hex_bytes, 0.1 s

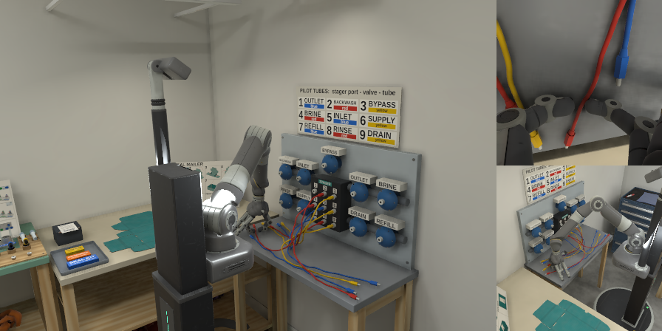R 14 806 1907, -8 100 4, -94 -6 -34, 14, tips 0 -19 157, 30 125 157, 0 18 160, -30 124 158. Base. Camera 810, -1 23 97, 100 4 0

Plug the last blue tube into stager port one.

8CC7D57EF800800800E67800800800800800800800800800800800800800800800
